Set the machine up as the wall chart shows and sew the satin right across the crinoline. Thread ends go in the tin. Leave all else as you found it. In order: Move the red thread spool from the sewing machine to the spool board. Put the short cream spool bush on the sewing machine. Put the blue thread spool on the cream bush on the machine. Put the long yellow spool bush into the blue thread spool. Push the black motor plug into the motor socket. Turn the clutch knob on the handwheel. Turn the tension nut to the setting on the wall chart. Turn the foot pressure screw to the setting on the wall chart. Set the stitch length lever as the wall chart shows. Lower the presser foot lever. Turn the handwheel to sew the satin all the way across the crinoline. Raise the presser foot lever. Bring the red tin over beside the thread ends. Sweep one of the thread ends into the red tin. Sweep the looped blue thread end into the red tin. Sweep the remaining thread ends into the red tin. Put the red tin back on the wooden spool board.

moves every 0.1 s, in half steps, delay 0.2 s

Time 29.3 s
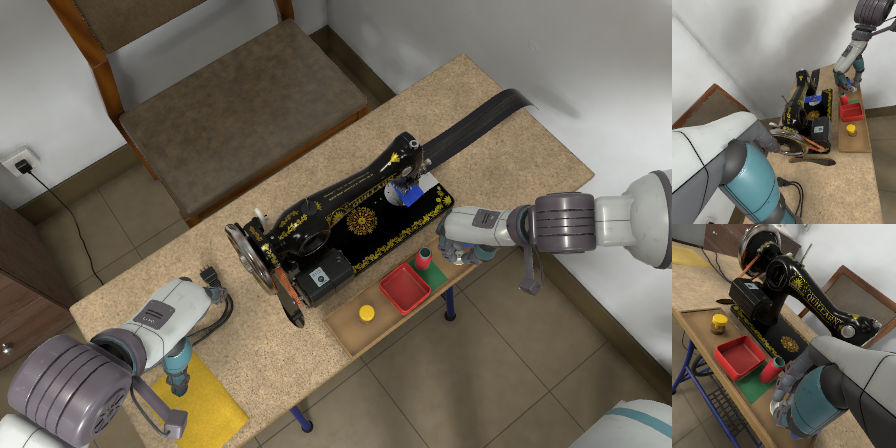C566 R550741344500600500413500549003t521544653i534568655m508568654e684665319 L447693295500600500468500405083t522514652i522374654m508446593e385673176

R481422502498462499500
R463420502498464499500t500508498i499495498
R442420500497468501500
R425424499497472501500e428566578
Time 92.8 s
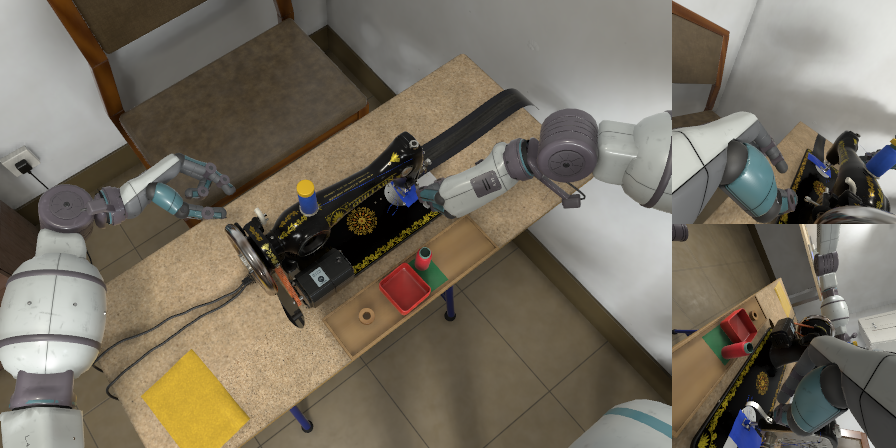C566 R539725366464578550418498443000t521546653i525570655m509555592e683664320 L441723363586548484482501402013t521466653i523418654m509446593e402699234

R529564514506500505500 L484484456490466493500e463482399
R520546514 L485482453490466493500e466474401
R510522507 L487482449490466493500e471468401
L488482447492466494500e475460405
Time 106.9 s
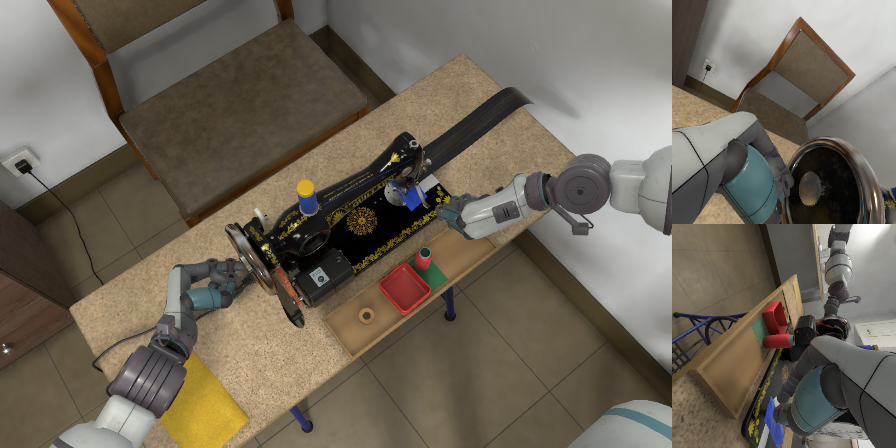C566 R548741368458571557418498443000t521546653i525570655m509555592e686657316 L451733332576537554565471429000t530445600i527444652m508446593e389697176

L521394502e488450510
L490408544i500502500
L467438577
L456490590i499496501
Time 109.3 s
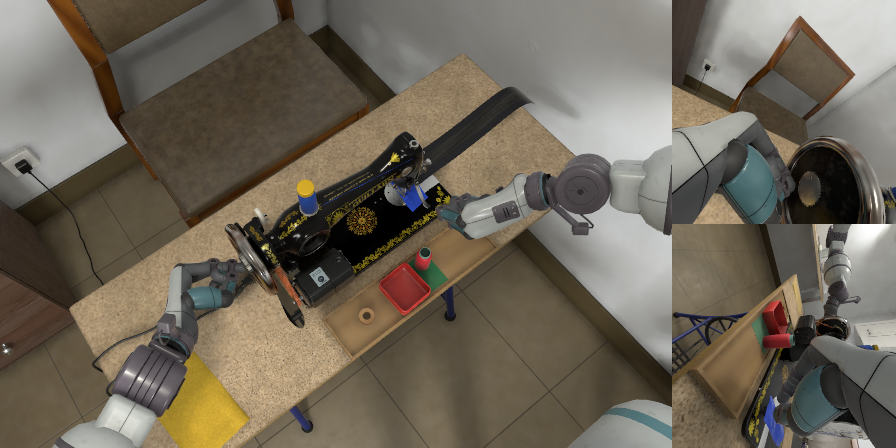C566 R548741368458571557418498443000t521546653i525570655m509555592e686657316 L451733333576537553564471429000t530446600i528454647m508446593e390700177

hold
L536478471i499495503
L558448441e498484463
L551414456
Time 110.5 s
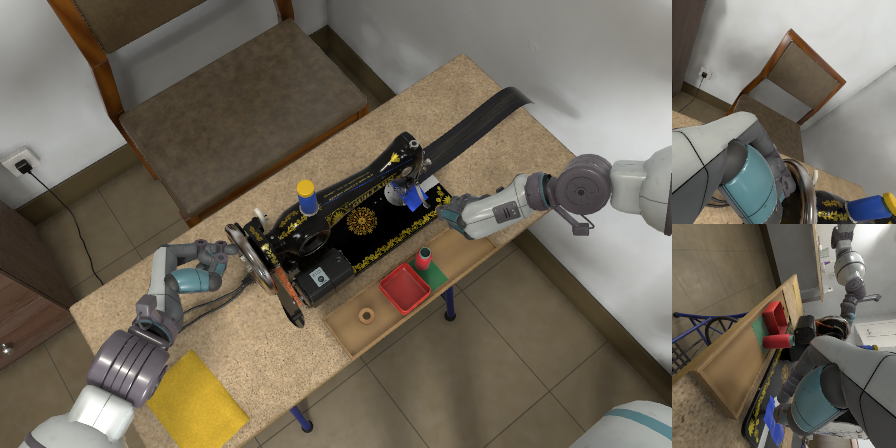C566 R548741368458571557418498443000t521546653i525570655m509555592e686657316 L448715338576537553564471429000t530446600i529455646m508446593e387692181

L561566439e516552454
L574512423e511528445
L570464425i499496502
L550420458
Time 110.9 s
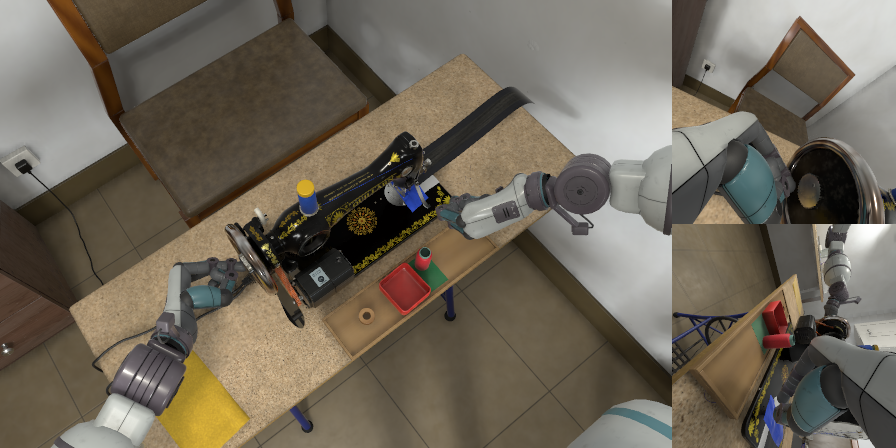C566 R548741368458571557418498443000t521546653i525570655m509555592e686657316 L450732335576537553564471429000t530446600i528453647m508446593e390701176

L522398495
L490406539e485454539
L467436571e486462560
L453486586e494488566
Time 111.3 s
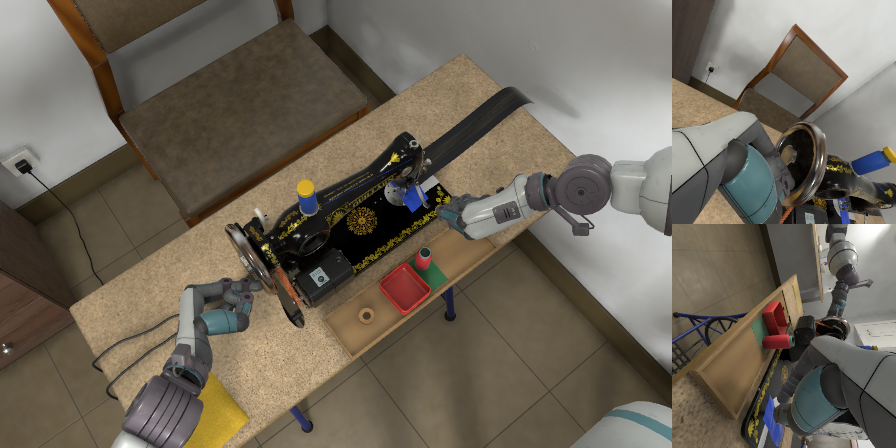C566 R548741368458570557418498443000t521546653i525570655m509555592e686657316 L459719323575538554565471430000t530446600i527449650m508446593e389697169

L457536583i500499501e502516563
L476582553e507536539
L503606517e512550512
L536596473i499496502
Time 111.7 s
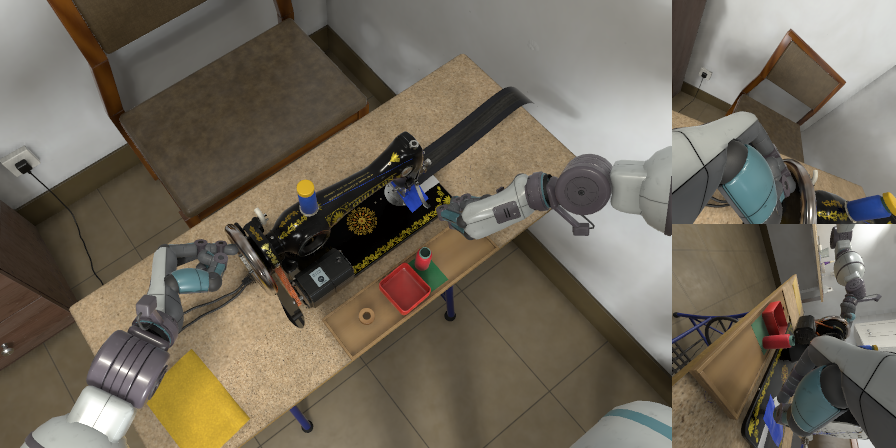C566 R548741368458571557418498443000t521546653i525570655m509555592e686657316 L448714338576537553564471429000t530446600i529455646m508446593e388693181

L561566439i499496502
L576512423i499496502
L571464428e503498453
L550420458e493468479
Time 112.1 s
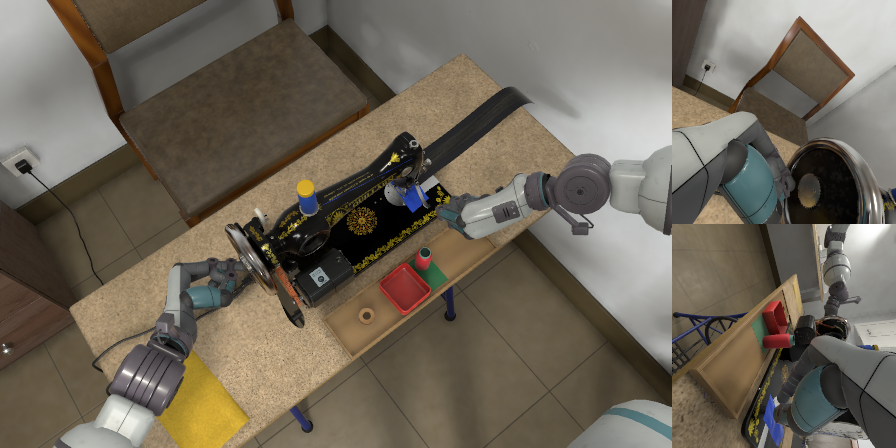C566 R548741368458571557418498443000t521546653i525570655m509555592e686657316 L451733333576537553564471429000t530446600i528452648m508446593e390702176

L525400494e487456509
L491406540
L467434573
L455486587
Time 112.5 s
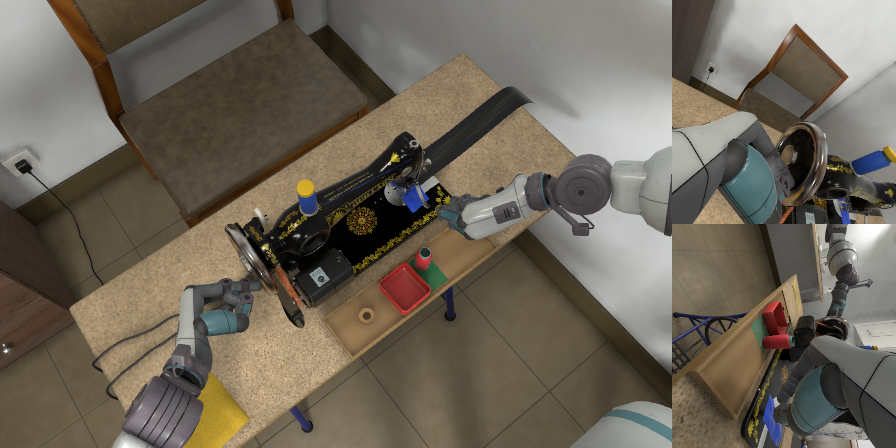C566 R548741368458570557418498443000t521546653i525570655m509555592e686657316 L459719322575538554565471430000t530446600i527447651m508446593e389697169

L457536583e501512561
L478580554e507530539
L503606517e514548513
L538598472e516554481
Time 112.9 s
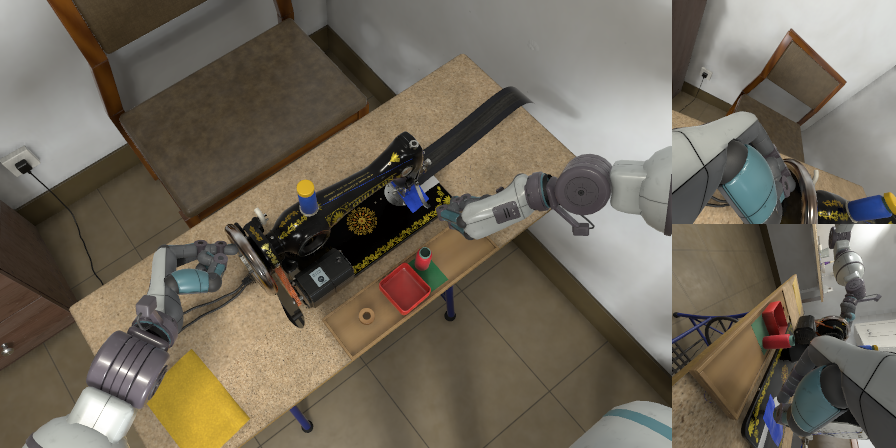C566 R548741368458571557418498443000t521546653i525570655m509555592e686657316 L448715338576537553564471429000t530446600i528453648m508446593e388695180

L563566440i499495502
L575512425
L571464428
L550420458e493470479
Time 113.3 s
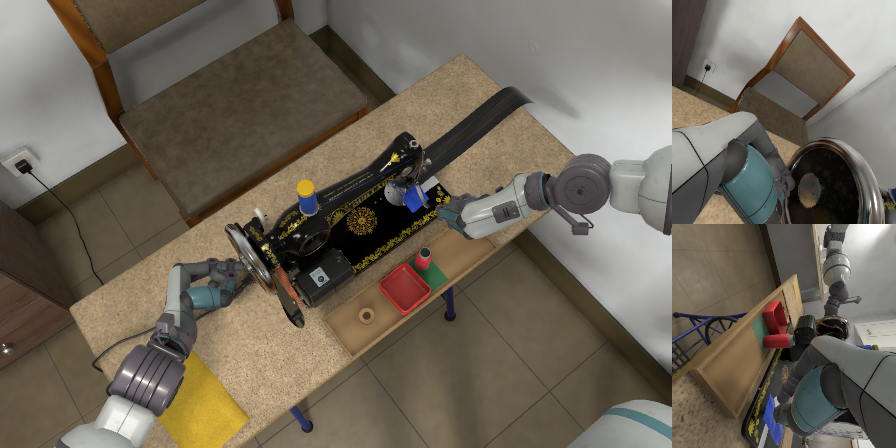C566 R548741368458571557418498443000t521546653i525570655m509555592e686657316 L451733333576537554564471429000t530446600i528450649m508446593e391703176

L525398494e486454511
L491406540e484458541
L467436573i500501500e489474564
L455486587i500501500e494494566
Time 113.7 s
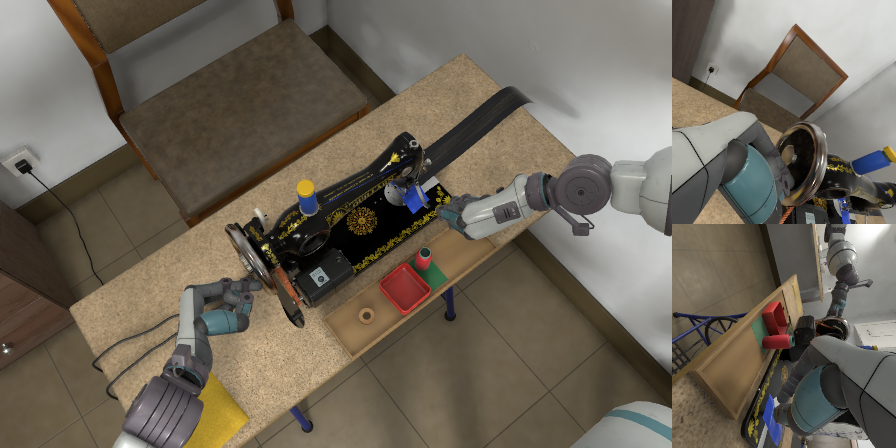C566 R548741368458570557418498443000t521546653i525570655m509555592e686657316 L459719322575538554565471430000t530446600i527447650m508446593e390699169

L457534583i500501500e502514563
L478580554e508534538
L503606517i499496502
L538598472i499496502
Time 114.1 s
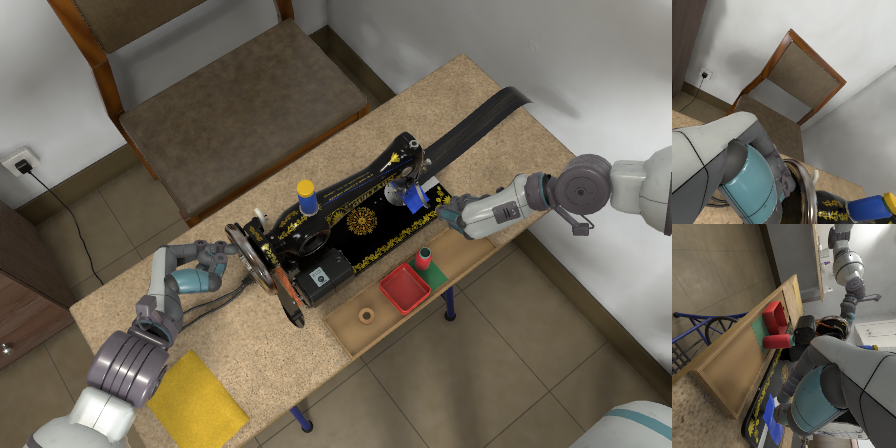C566 R548741368458571557418498443000t521546653i525570655m509555592e686657316 L448715338576537553564471429000t530446600i528453647m508446593e388696180

L561566439
L573512424i499496502e510522447
L571464428e502494454
L550420458e493472479
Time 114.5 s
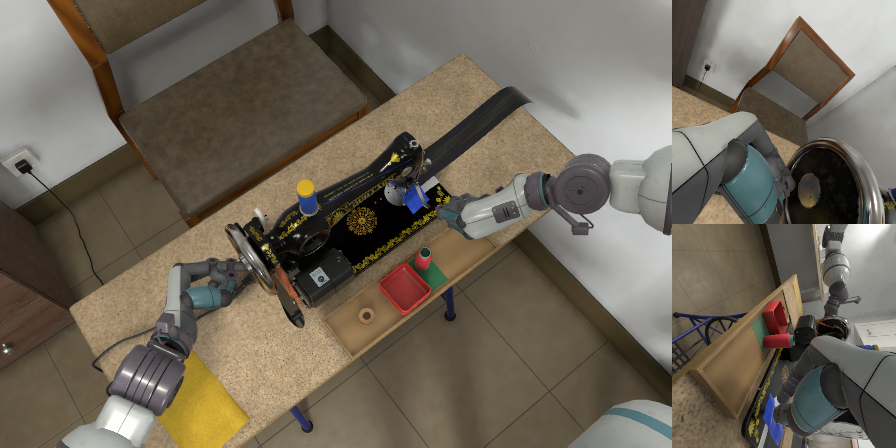C566 R548741368458571557418498443000t521546653i525570655m509555592e686657316 L451733333576537553564471429000t530446600i528452648m508446593e391705175

L525398494e486460511
L492406539
L467436571i500501500
L455486587
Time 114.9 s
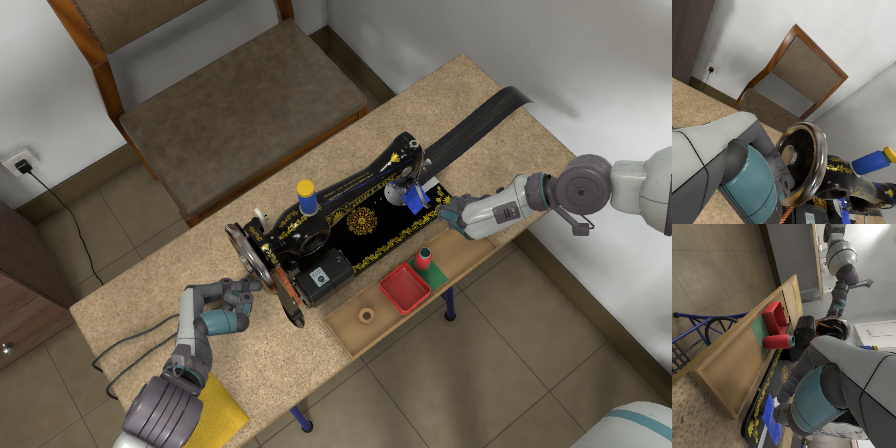C566 R548741368458570557418498443000t521546653i525570655m509555592e686657316 L459719323575538555565471430000t530446600i527448650m508446593e390700169

L456536585e502512563
L477582556e509532540
L505606518e514548512
L538598472i499497501e517552479
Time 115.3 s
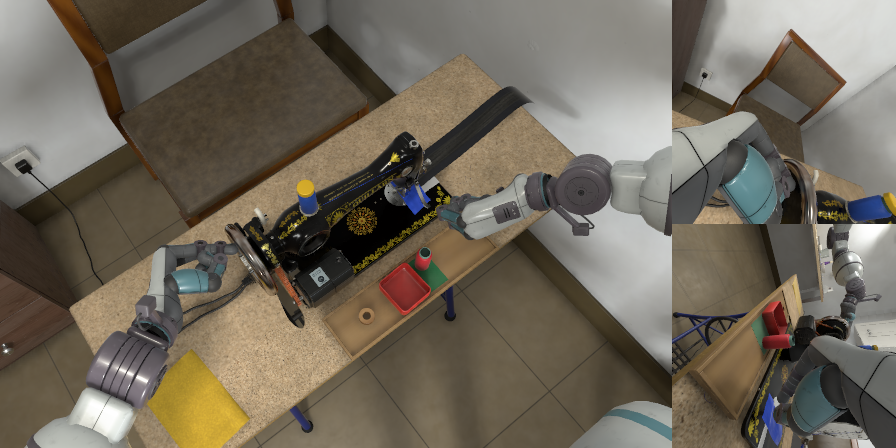C566 R548741368458571557418498443000t521546653i525570655m509555592e686657316 L448715338576537553564471429000t529447600i528452649m508446593e389697180

L560568445i499497501e516544459
L550536458i499497501e511530472
L529514487
Li499494503
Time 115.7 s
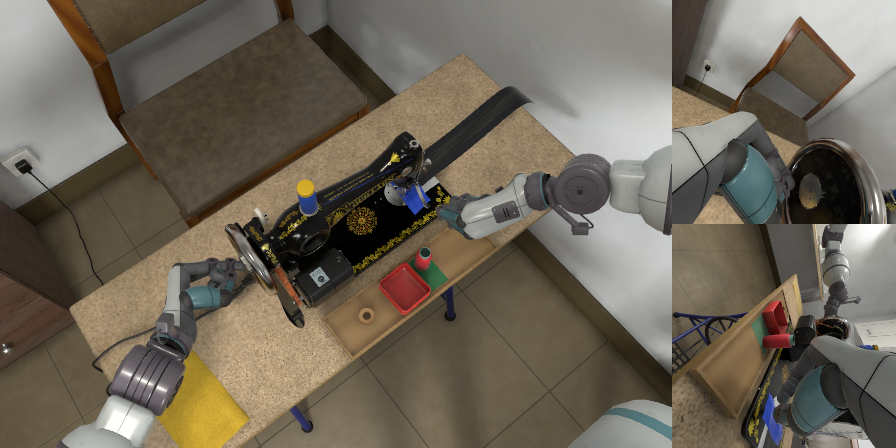C566 R548741368458571557418498443000t521546653i525570655m509555592e686657316 L451733333576537554564471429000t530446600i528450649m508446593e391706176

hold
hold
L538480472i498492504
L560450442
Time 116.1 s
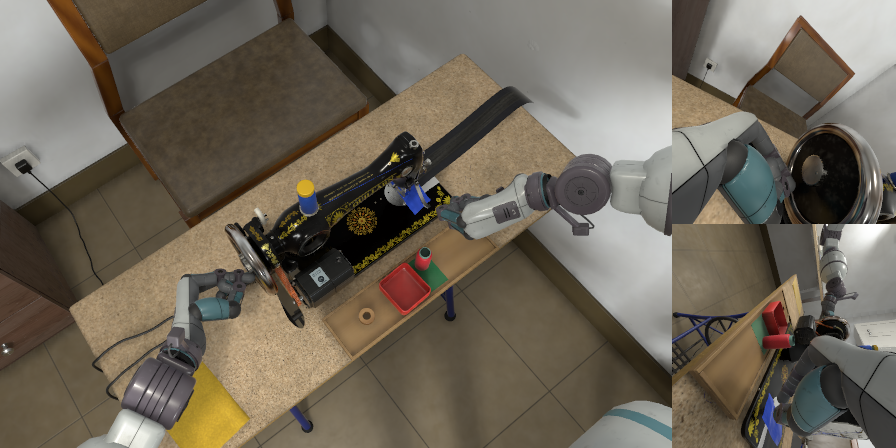C566 R548741368458571557418498443000t521546653i525570655m509555592e686657316 L453734331576537554564471429000t530446600i528453648m508446593e392707174

L552416457
L525394494i500502499e485456513
L491404540i500501499
L466436574i500502499
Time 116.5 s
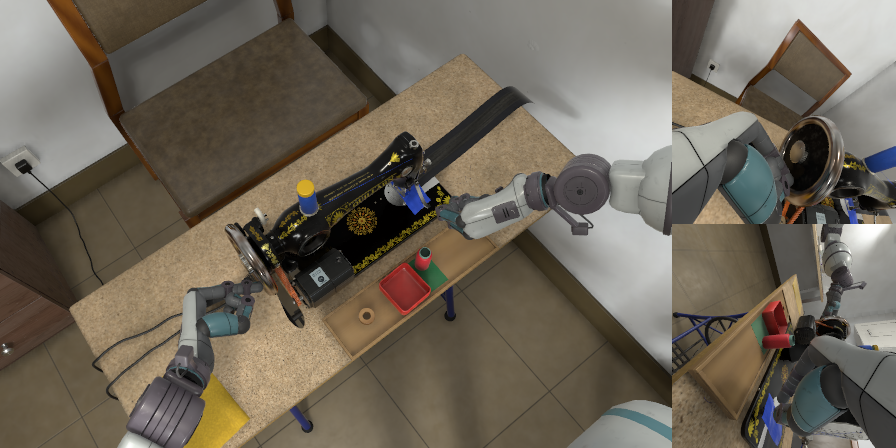C566 R548741368458570557418498443000t521546653i525570655m509555592e686657316 L459725322575538554565471430000t530446600i527445652m508446593e392705168

L457488588
L459534584i500501500e503514562
L478578554e508530538
L505604518e513546509
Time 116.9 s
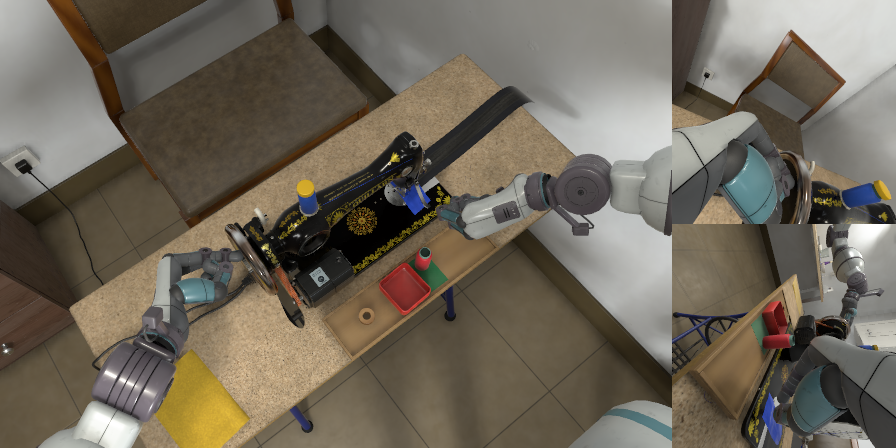C566 R548741368458571557418498443000t521546653i525570655m509555592e686657316 L451712334576538553565471429000t530446600i528450649m508446593e389698177

L538600472i499496502
L563566440i499496502
L575512425i499496502
L573462429e502496454
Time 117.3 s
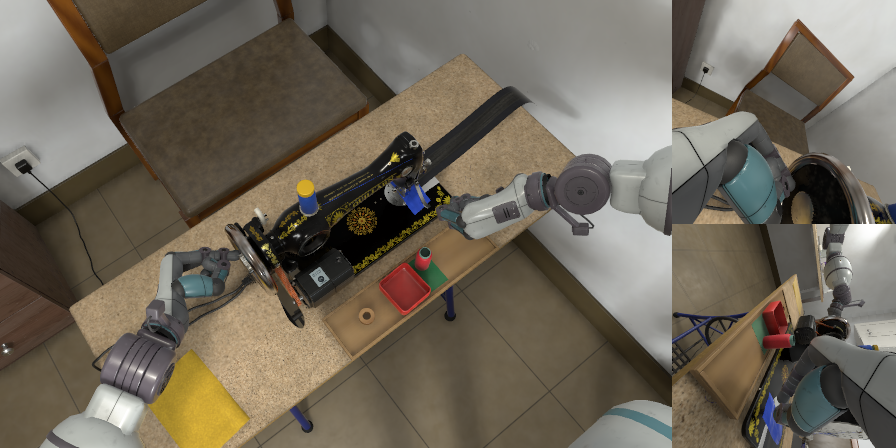C566 R548741368458571557418498443000t521546653i525570655m509555592e686657316 L448730337576537553564471429000t530446600i528451649m508446593e391705178

L552420459
L525398494
L491406540
L467436573e486470564
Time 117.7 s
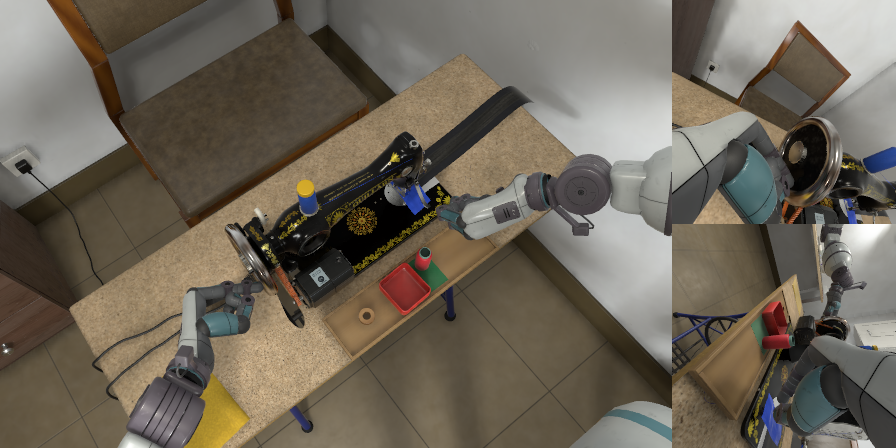C566 R548741368458570557418498443000t521546653i525570655m509555592e686657316 L459725322575538555565471430000t530446600i527446651m508446593e392705168

L455486587e493490568
L459536584e504518564
L480580555e510536538
L505604518i499495502
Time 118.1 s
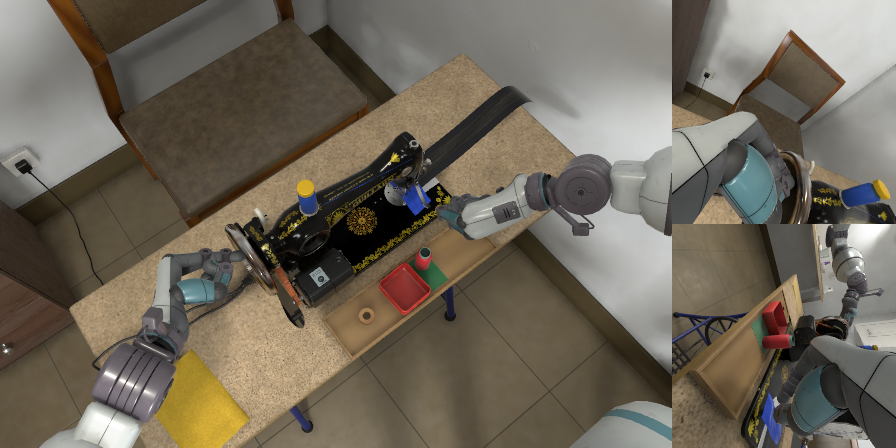C566 R548741368458571557418498443000t521546653i525570655m509555592e686657316 L451712333576538553565471429000t530446600i527449650m508446593e389699177

L537598474
L563568440i499496502
L576512423e510518447
L573462429
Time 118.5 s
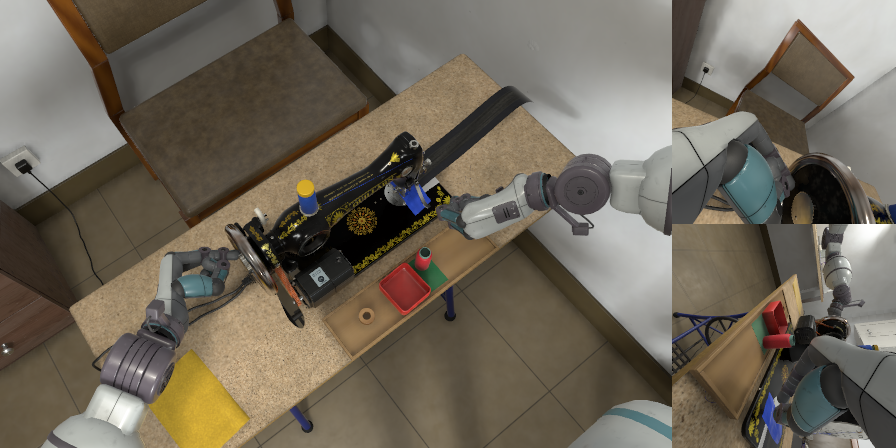C566 R548741368458571557418498443000t521546653i525570655m509555592e686657316 L448730337576537553564471429000t530446600i527449650m508446593e392707178

L552420459
L524396496i500501499
L491404540e482460545
L467434573e485468566
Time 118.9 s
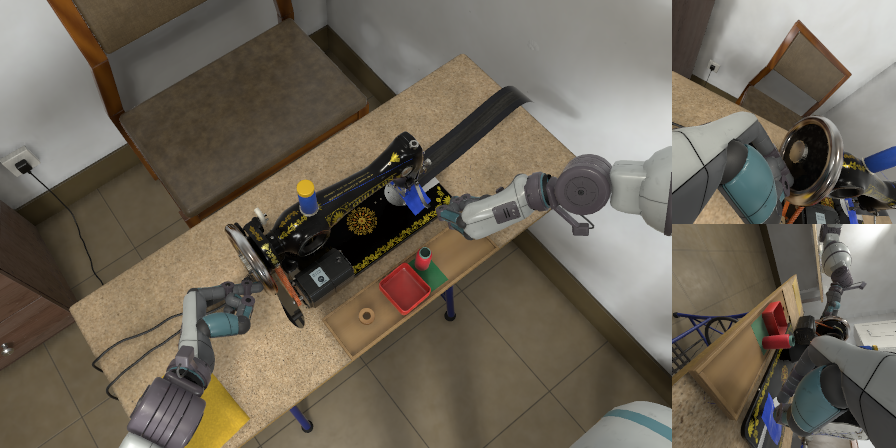C566 R548741368458570557418498443000t521546653i525570655m509555592e686657316 L459725322575538555565471430000t530446600i527445652m508446593e392706168

L457486588i500499500e494494571
L459536584i500499500e503518562
L478580554i500498501e511536537
L503604517i499495503e516548508
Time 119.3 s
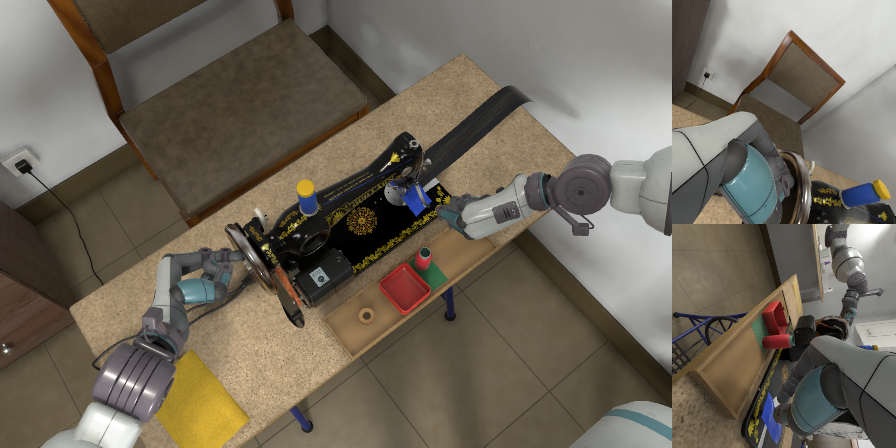C566 R548741368458571557418498443000t521546653i525570655m509555592e686657316 L451712334576538553565471430000t530446600i527448650m508446593e390700177

L537598474i499496503e519550476
L563568440i499496502e517542452
L576512423
L571464428
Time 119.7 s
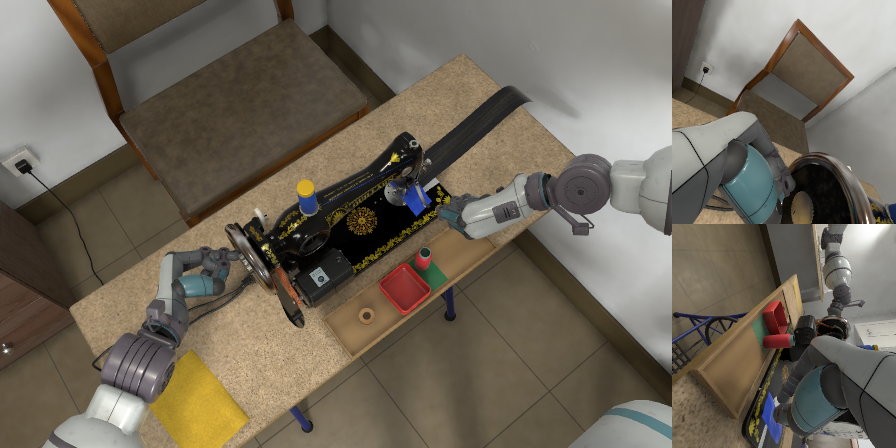C566 R548741368458571557418498443000t521546653i525570655m509555592e686657316 L448730337576537553564470429000t530446600i528451648m508446593e392707178

L550418458
L525398494e484458514
L491408540i500501500
L467436573
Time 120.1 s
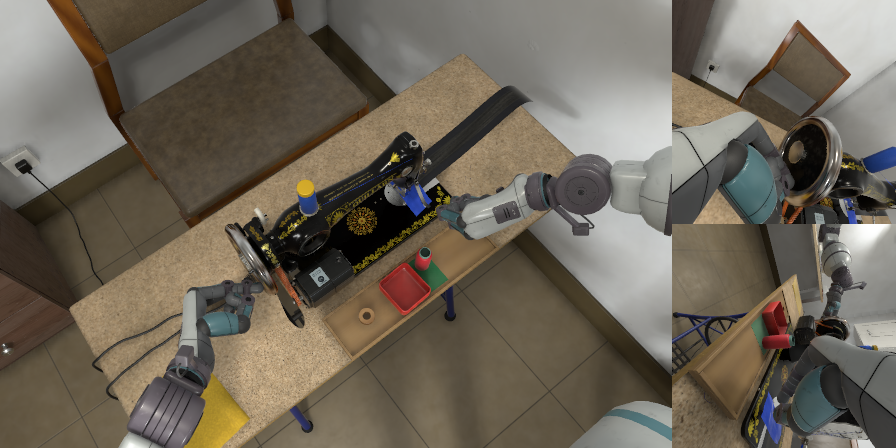C566 R548741368458570557418498443000t521546653i525570655m509555592e686657316 L458727323575537554565471430000t530446600i527448650m508446593e393708168

L455486587i500502500
L457536583e503514562
L478582554e509530536
L505606518i500498501
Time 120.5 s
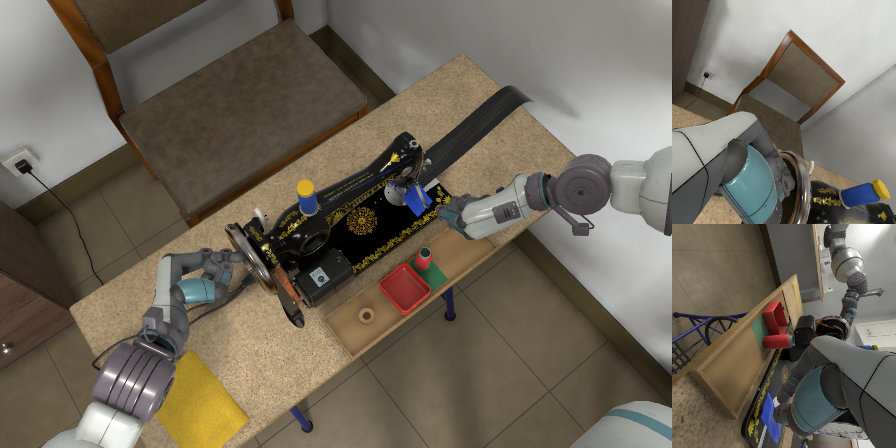C566 R548741368458571557418498443000t521546653i525570655m509555592e686657316 L451712334576538553564471429000t530446600i528452648m508446593e390702178

L538598472i500499500
L564566438i500498500
L577510424i499498501e510518447
L573460429e501492456
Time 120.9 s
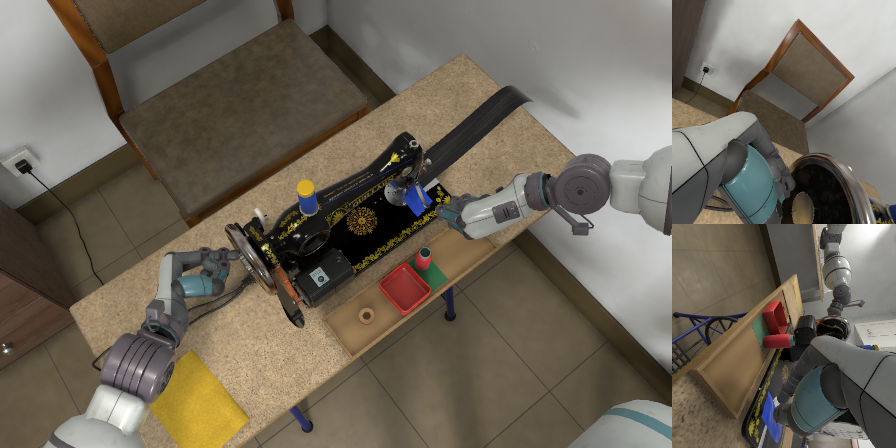C566 R548742368458571557418498443000t521546653i525570655m509555592e686657316 L448730337576537553564471429000t530446600i528450650m508446593e392709178

L550418458e493472483
L525400494e486462515
L491406540i500501499
L467434573
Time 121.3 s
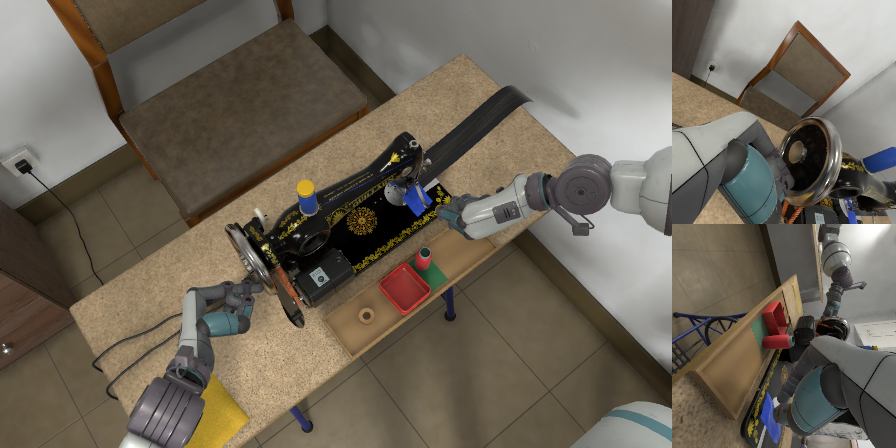C566 R548741368458570557418498443000t521546653i525570655m509555592e686657316 L459725322575538554565471430000t530446600i527447651m508446593e393708168

L455486587
L459536584e503516562
L478580554i499497502e510532534
L503606517e515546505
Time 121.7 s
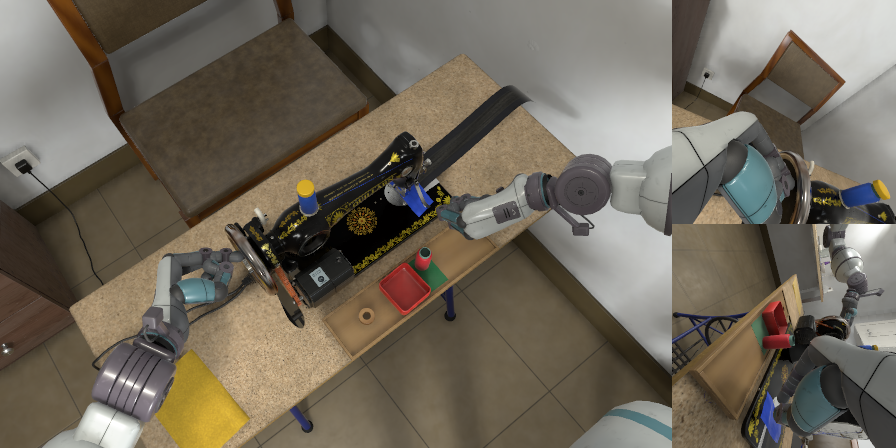C566 R548741368458571557418498443000t521546653i525570655m509555592e686657316 L451712334576538553564471429000t530446600i528451648m508446593e391703178

L536598473e518548473
L559572444i499495502
L549536459
L527516486i499495502
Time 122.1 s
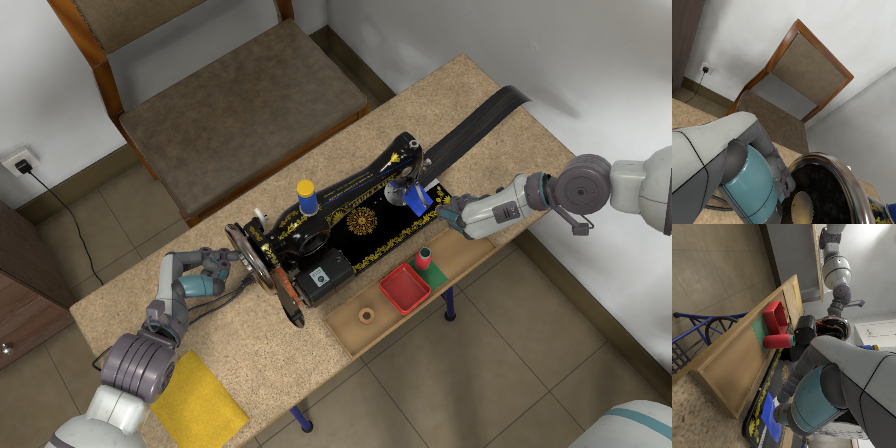C566 R548741368458571557418498443000t521546653i525570655m509555592e686657316 L448730337576537553564471429000t530446600i528452649m508446593e393710178

hold
hold
L538478472
L559448444
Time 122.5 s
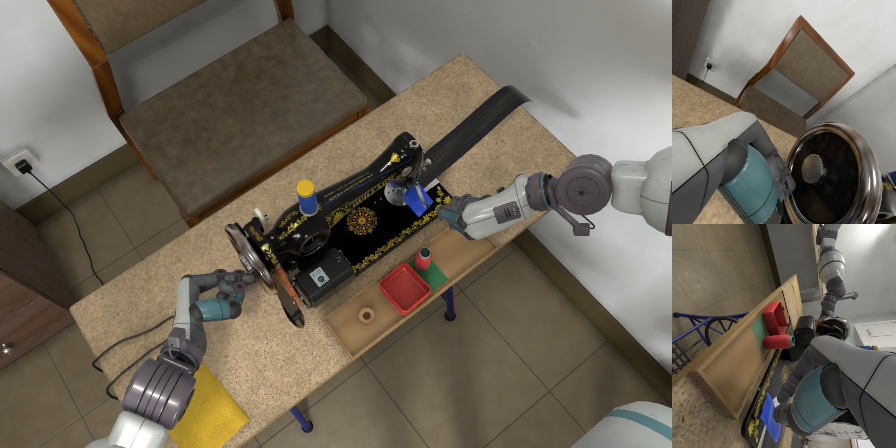C566 R548741368458570557418498443000t521546653i525570655m509555592e686657316 L453735331576537554565471429000t530446600i528453647m508446593e394713173

L552414457e490470484
L525394494i500501500
L491406540i500501500
L467438573i500502499
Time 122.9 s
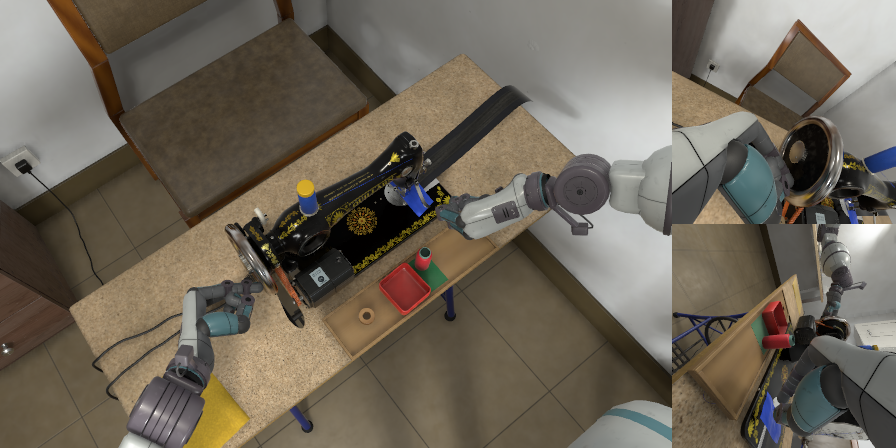C566 R548741368458570557418498443000t521546653i525570655m509555592e686657316 L459725322575538554565471430000t530446600i527446651m508446593e393709167

L455486587i500502499e495496569
L457536583e503512562
L478578554e511534537
L503606517i499495503e517548506
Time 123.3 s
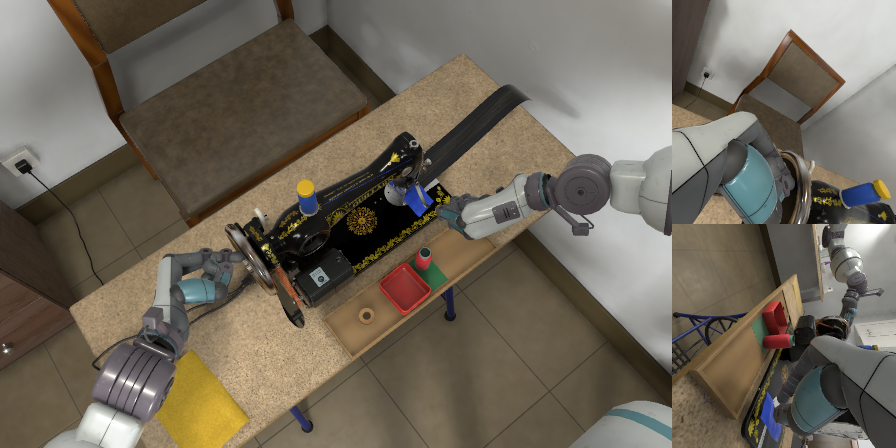C566 R548741368458571557418498443000t521546653i525570655m509555592e686657316 L451712334576538553564471429000t530446600i528452648m508446593e391704178

L536600473e519548474
L561568439i499495503e518538451
L576512423
L571462428i499496502
